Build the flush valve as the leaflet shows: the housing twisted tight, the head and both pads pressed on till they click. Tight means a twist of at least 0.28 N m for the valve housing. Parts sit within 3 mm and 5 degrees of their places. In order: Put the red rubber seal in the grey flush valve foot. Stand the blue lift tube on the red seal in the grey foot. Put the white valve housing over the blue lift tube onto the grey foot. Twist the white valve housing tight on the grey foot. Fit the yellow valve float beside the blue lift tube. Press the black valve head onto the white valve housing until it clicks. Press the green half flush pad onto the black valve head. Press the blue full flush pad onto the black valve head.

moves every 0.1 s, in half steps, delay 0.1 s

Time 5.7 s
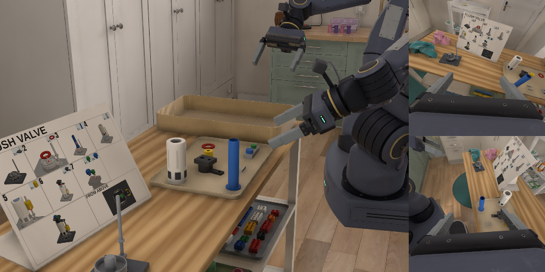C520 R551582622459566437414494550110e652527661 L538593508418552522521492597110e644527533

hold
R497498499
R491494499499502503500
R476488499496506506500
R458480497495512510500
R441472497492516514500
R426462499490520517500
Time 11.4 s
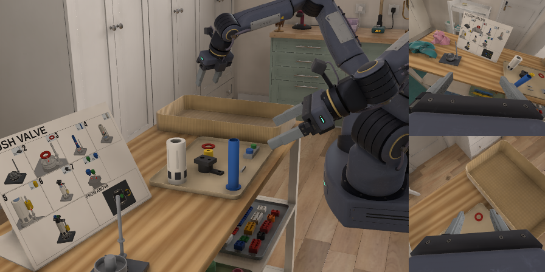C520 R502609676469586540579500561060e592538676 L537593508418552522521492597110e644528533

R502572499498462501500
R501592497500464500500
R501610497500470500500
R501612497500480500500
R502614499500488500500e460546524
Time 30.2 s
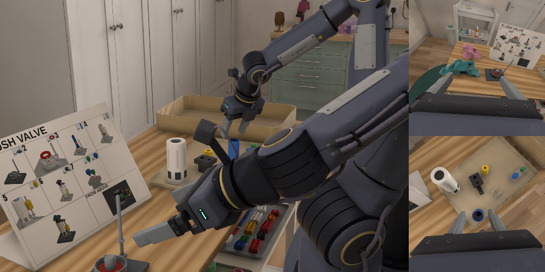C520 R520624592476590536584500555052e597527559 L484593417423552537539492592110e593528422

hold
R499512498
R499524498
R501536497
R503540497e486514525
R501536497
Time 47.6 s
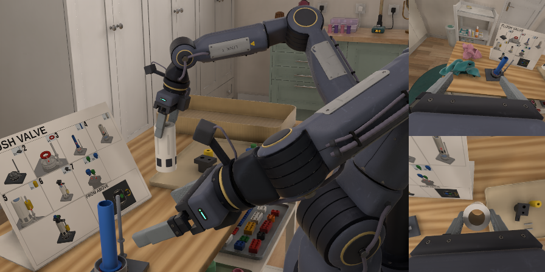C520 R472616574474596510536500593057e563547579 L484593417423552537539492592110e593528422

R475458394500472500500
R475458394499474498500
R475458394499474498500
R476458396500474500500
R475458394501472502500
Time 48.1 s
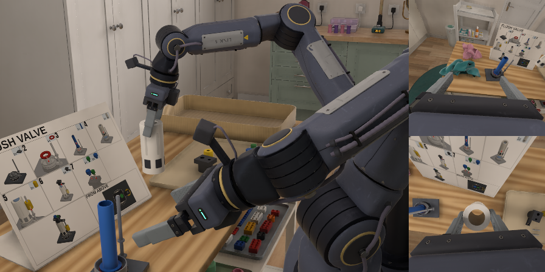C520 R466606550473596504515500599057e556546573 L484593417423552537539492592110e593528422

R475460394500472500500
R476458396500474500500
R477458393498474501500
R478458395500474500500
R477460393500474500500
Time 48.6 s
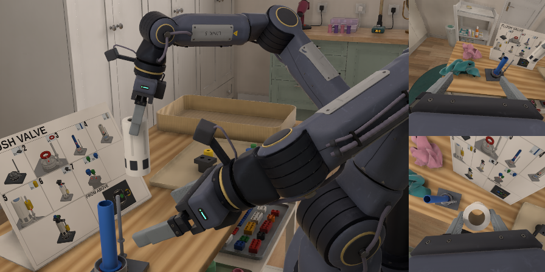C520 R460595521473596497489500599057e543546560 L484593417423552537539492592110e593528422

R477460393500472500500
R475464394498472501500
R475466394501472502500
R477474393501474502500
R478482395500474500500
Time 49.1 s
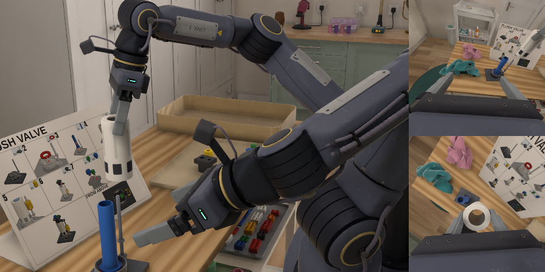C520 R454586493474596491465500594057e531549541 L484593417423552537539492592110e593528422

R480500411500478500500
R483516429500482500500
R491528461498490501500
R496530484498496501500
R499520498
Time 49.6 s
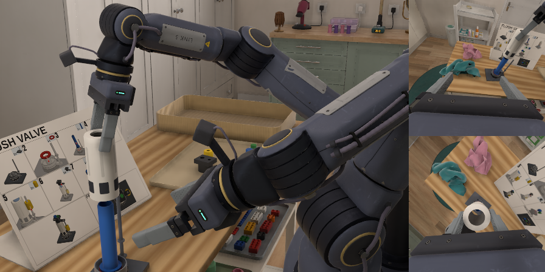C520 R450589478476596487453500588057e525554530 L484593417423552537539492592110e593528422

hold
hold
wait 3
R501500502
hold
hold
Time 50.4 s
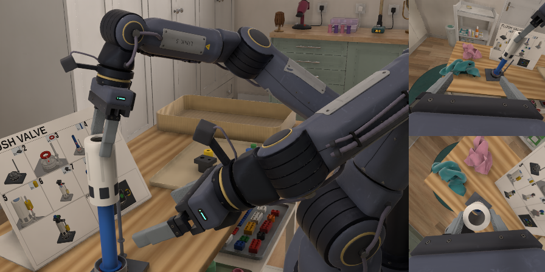C520 R450591478476596487453500588057e525554531 L483593417423552537539492592110e593528422

hold
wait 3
R498518501
R498538501
R498562501
R500578500
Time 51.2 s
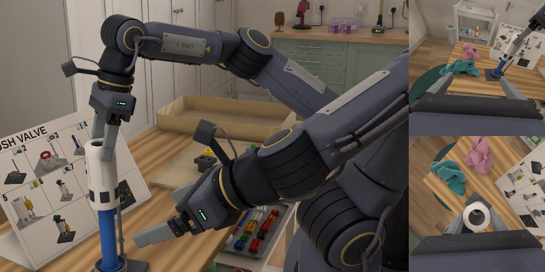C520 R450596478476596487453500588057e524555534 L483593417423552537539492592110e593528422

R500594500
R500598500
R500590500
R500576500
R500554500
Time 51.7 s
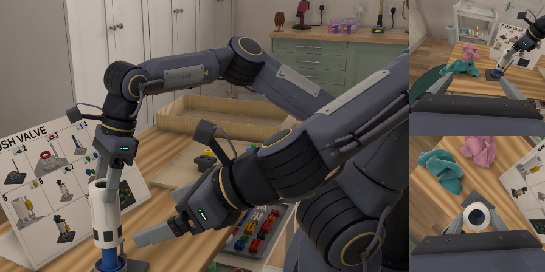C520 R450617479476596487453500588057e522561539 L483593417423552537539492592110e593528422

R499540498
R499532498
R500530500
R500528500
R500526500
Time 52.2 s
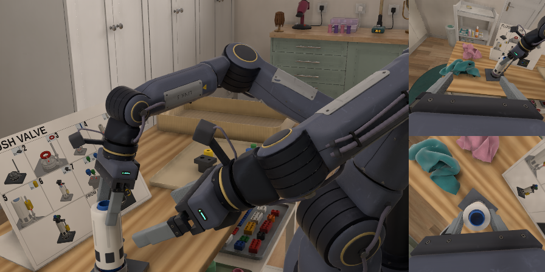C520 R450628479476596487453500588057e520564540 L483593417423552537539492592110e593528422

R501516497
hold
hold
R497504499500510500500
R497504499500520500500
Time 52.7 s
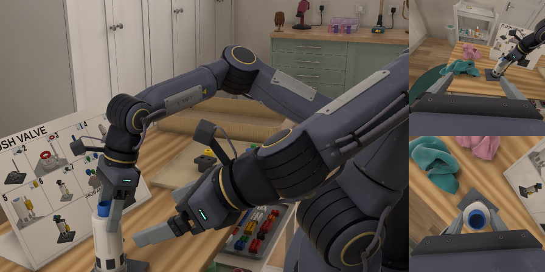C520 R450631479476596487453500589057e520565540 L484593417423552537539492592110e593528422

R498504501500530500500
R498504501500534500500
R498504501500538500500
R496504501500540500500
R496504501500540500500
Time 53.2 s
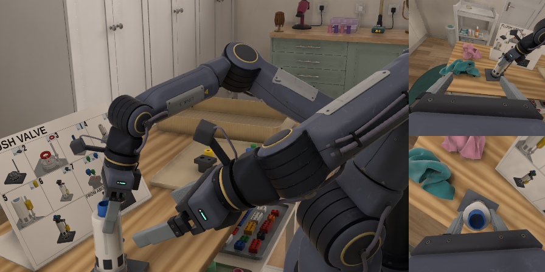C520 R450631479473596494479500598057e520562536 L484593417423552537539492592110e593528422

R496504501500540500500
R496504501500540500500
R496504501500540500500
R496504501500540500500
R496504501500540500500
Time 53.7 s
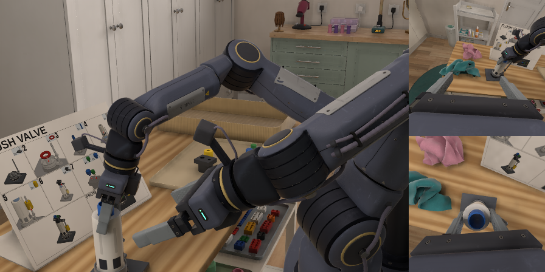C520 R450631479473596504514500599057e520561530 L484593417423552537539492592110e593528422

R497504503500540500500
R497504503500538500500
R497504503500540500500
R497504503500540500500
R497504503500540500500
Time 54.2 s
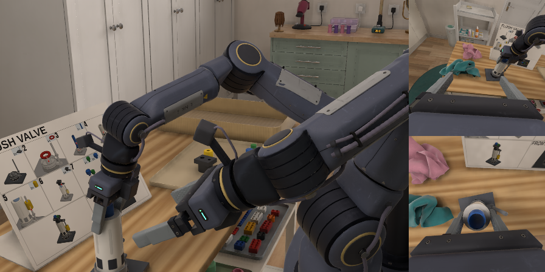C520 R450631479476596513547500588057e520561524 L484593417423552537539492592110e593528422

R497504503500538500500
R497504503500538500500
R498504505500540500500
R498504505500540500500
R498504505500540500500
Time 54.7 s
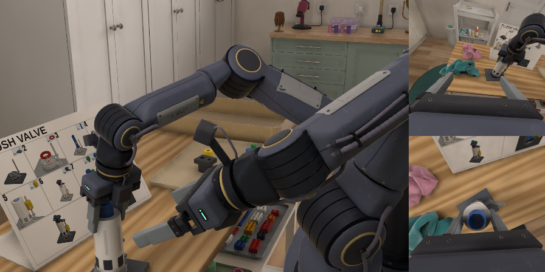C520 R450631479481596519571500570057e519562519 L484593417423552537539492592110e593528422

R498504505500538500500
R498504505500532500500
R498504505500526500500
R498504505500522500500
hold
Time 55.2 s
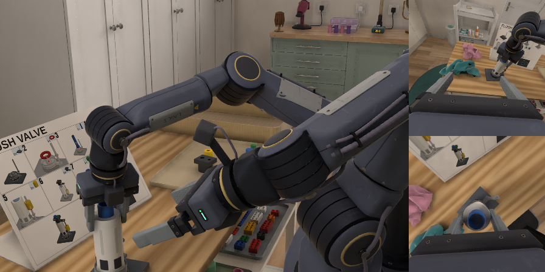C520 R451631479487596524588500548057e518565514 L484593417423552537539492592110e593528422

hold
hold
R499500503
R500498500
R500496500
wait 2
R500496500500506500515
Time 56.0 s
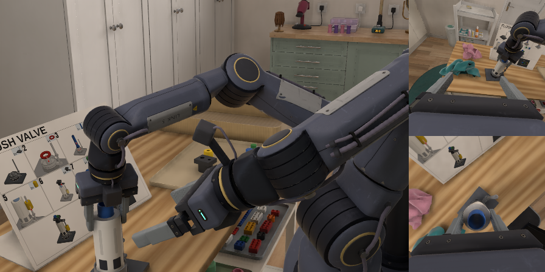C520 R451632480488596525589500545057e518565513 L483593417423552537539492592110e593528422

R500496500500504500509
hold
hold
hold
hold
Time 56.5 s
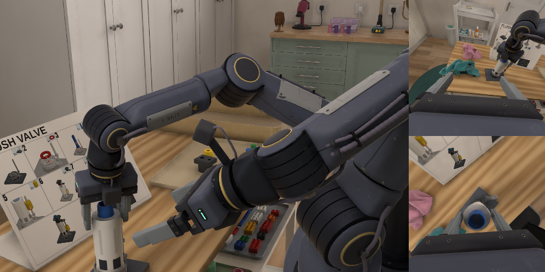C520 R450631480488596525590500544066e518565513 L483593417423552537539492592110e593528422

R502500499
R500488500
R500474500
R499468498
R500474500
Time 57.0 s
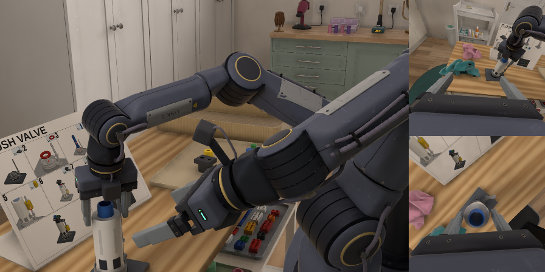C520 R451627479488596525590500543066e519564513 L483593417423552537539492592110e593528422

R500486500
R500494500
hold
hold
R501484502500500500486
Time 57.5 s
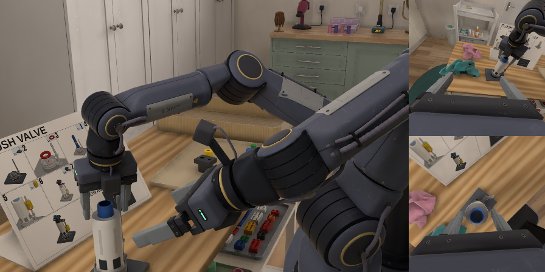C520 R451625479488596525590500543066e519563512 L483593417423552537539492592110e593528422

R500466506
R508452527501502502500
R516456552503504501500
R524472583504506500500
R531498602504508500500
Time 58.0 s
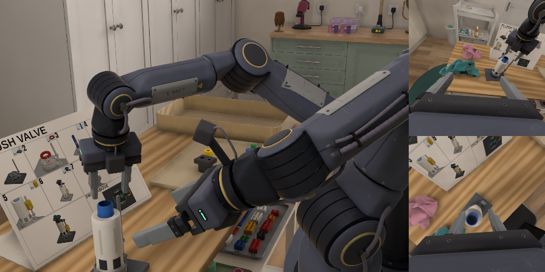C520 R453616487487596526591500542052e522558517 L484593417423552537539492592110e593528422

R535514611504508500500
R536520613504508500500
R534522609504508500500
R534522609505508502500
R535522611505508502500
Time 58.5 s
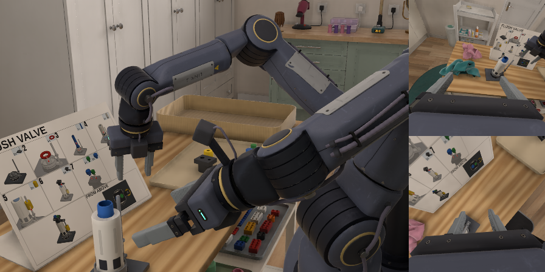C520 R463620518488594531594500535052e533547542 L483593417423552537539492592110e593528422

R534522609504508500500
R534520609504508500500
R535522611504508500500
R535522611504508500500
R534522609504508500500
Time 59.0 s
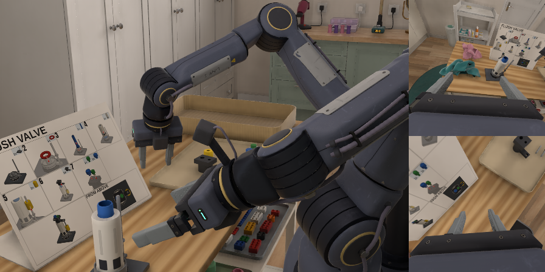C520 R471626543489593535596500529052e542543554 L483593417423552537539492592110e593528422

R534520609504508500500
R534522609504508500500
R534522607505508502500
R534522609507508502500
R536520608506508500500
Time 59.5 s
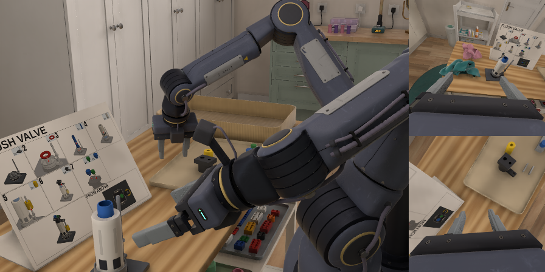C520 R480631572491591539598500522052e552542564 L483593417423552537539492592110e593528422

R534520607504508500500
R535522611504508500500e529510536
R535522611505508502500e527512537
R534520607505508502500
R535520611506508500500
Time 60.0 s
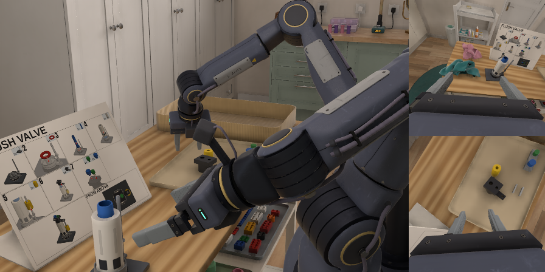C520 R490638603493589544599500514052e561544574 L484593417423552537539492592110e593528422

R534520609506506500500
R534520609504506500500
R535522606504508500500
R534526603504508500500
R527530586505506502500
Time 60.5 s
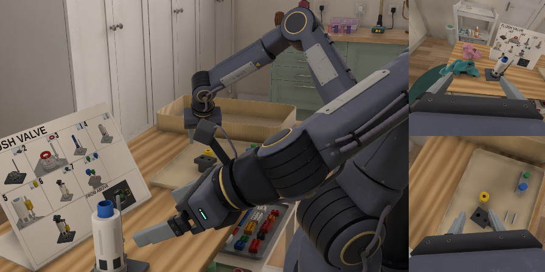C520 R499643629496588547600500508052e563549580 L484593417423552537539492592110e593528422

R523534570504506500500
R512534542
R505530519
R501516504503500501500
hold
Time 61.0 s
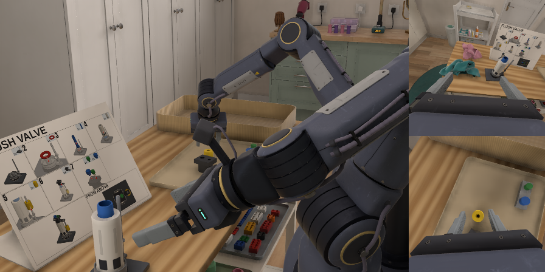C520 R503652642498587550600500505052e563556586 L483593417423552537539492592110e593527422

hold
R499498498
R499500498
R501510497
R501520497
R503528497
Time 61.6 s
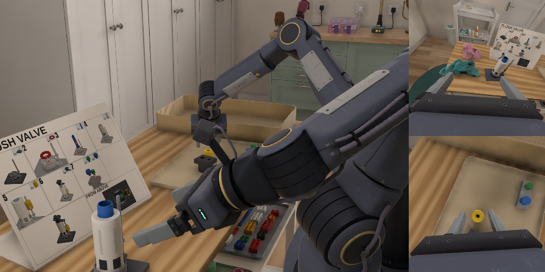C520 R503653642497587550600500505052e562557586 L483593417423552537539492592110e593527422

R503532497
R501528497
R499520498
R499510498
hold
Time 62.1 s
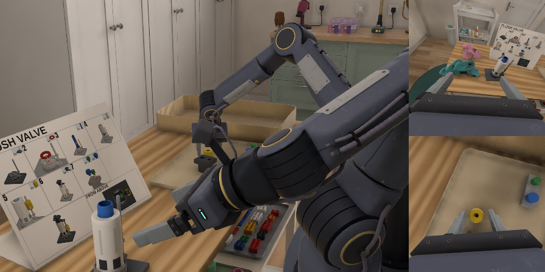C520 R503660641497587550600500505052e560560587 L483593417423552537539492592110e593527422

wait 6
R499498498500500500468
hold
hold
hold
hold
hold
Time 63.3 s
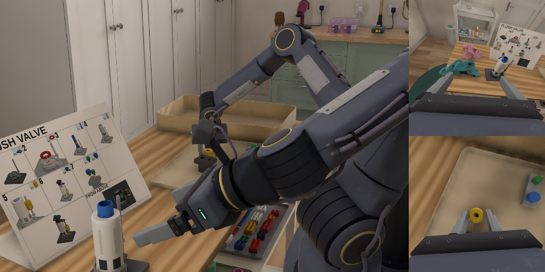C520 R503660641497587550600500505031e560560587 L483593417423552537539492592110e593527422

hold
hold
R501490497
R501478497
R499464498
R499456498
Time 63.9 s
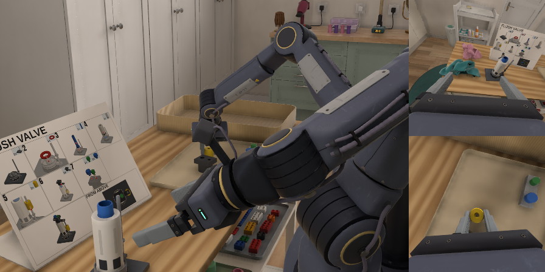C520 R503656641497587550600500505030e561557587 L483593417423552537539492592110e593527422

R499456498
R499464498
R499476498
R499488498
hold
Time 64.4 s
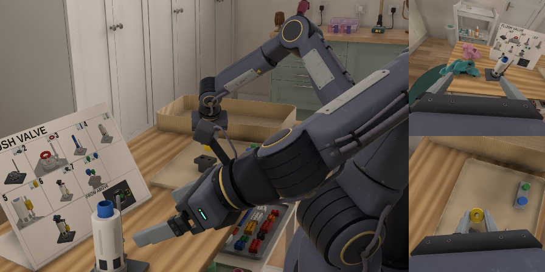C520 R503649641497587550600500505030e564554585 L484593417423552537539492592110e593527422

hold
R496484491500496500500
R493470481500492500500
R485462461500482500500
R479464442500474500500
R473464425500466500500
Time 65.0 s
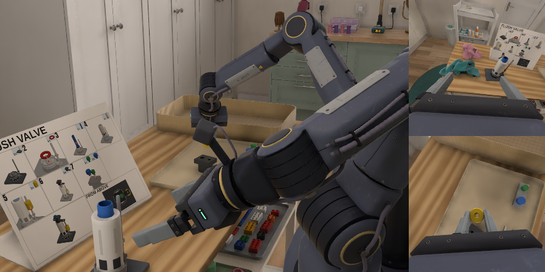C520 R501643636493587549599500514030e567549582 L483593417423552537539492592110e593527422

R470464417500464500500
R468468414499462498500
R468470414500460500500
R468472414500460500500
R467472412500460500500
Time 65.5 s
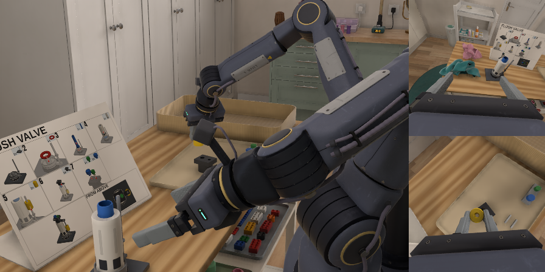C520 R494636617479587545590500543030e571542577 L483593417423552537539492592110e593527422

R467474412500462500500
R468474414500462500500
R469476409500460500500
R469474409497460499500
R469476409497460499500
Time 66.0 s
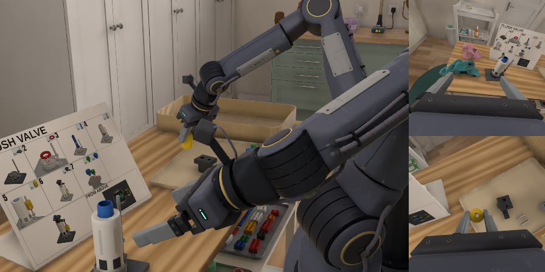C520 R486628593463586534568500574030e574537572 L484593417423552537539492592110e593528422

R469474411500460500500
R469476409500460500500e500500500
R470474408500460500500e497504503
R469476411500460500500
R470474408500460500500
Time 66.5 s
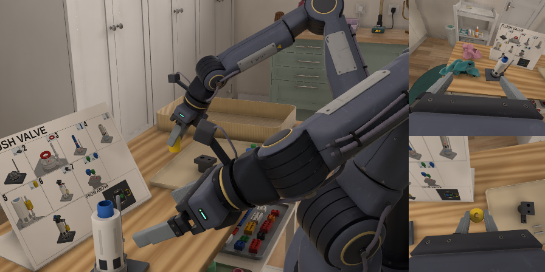C520 R478622570454587519538500593030e574537572 L484593417423552537539492592110e593528422

R470474407500460500500
R471476410498462501500
R470476408498460501500
R470476408500460500500
R472474408500460500500
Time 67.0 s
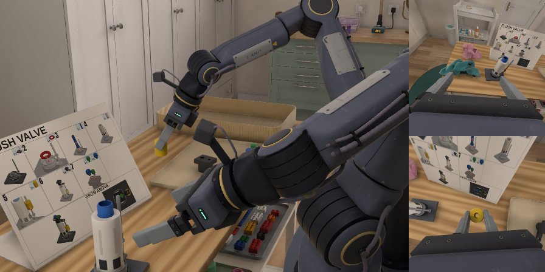C520 R471616547450587502503500600030e568539572 L484593417423552537539492592110e593528422

R472474408500460500500
R473476410500460500500
R473478410500460500500
R472478408500460500500
R472478408500460500500
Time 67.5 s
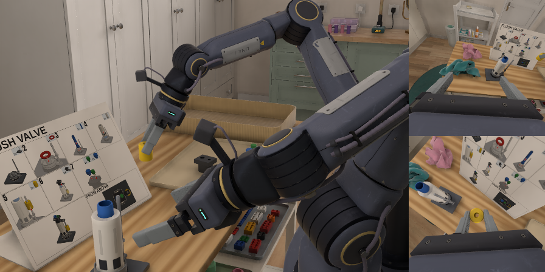C520 R464609524453587484468500595030e556545572 L484593417423552537539492592110e593528422

R475482409498460501500
R476486411498462501500
R476490413500462500500
R476496413500462500500
R479512424500468500500
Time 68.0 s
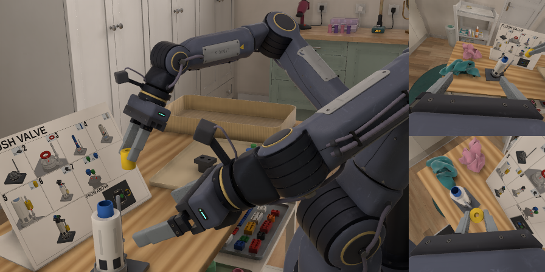C520 R458606504460587470440500580030e544551568 L484593417423552537539492592110e593528422

R483524440500474500500
R490532463500484500500
R496532484
R499520496
hold
